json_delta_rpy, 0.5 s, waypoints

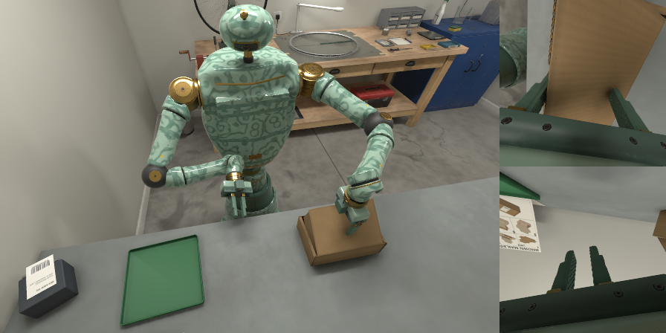R 422 -119 115, 98 -5 -21, -3 93 -35, 22. L 526 220 122, -6 1 -100, 100 -1 -6, 85. Base. Camera 882 -159 824, -69 12 -72, 20 98 -3

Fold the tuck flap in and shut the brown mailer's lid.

{"right": {"position": {"x": -12.8, "y": -161.0, "z": 6.4}, "rotation": {"roll": -19.8, "pitch": 3.5, "yaw": -1.7}, "grip": 0.23}, "left": {"position": {"x": -12.5, "y": 0.9, "z": -23.3}, "rotation": {"roll": -0.2, "pitch": -9.1, "yaw": 0.1}, "grip": 0.81}}
